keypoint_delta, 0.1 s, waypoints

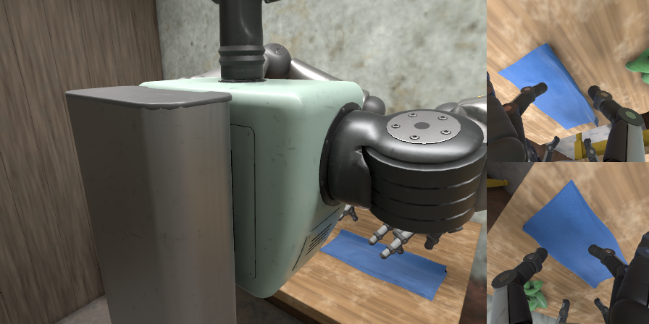R 405 436 632, -1 99 10, -98 0 -19, 59, tips 0 -39 145, 23 101 131, 0 38 146, -23 102 129. L 352 436 791, 1 99 -11, 98 1 19, 59, tips 0 39 145, 23 -102 129, 0 -38 147, -23 -102 130. Base. Camera 520, -1 32 95, 100 2 0

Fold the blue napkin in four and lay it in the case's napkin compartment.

R467504488514499490503501529t500500500i500502498m500501500r500500500 L511504491505498475493502513t500500500i500500500m500500500r500500500 B500500500
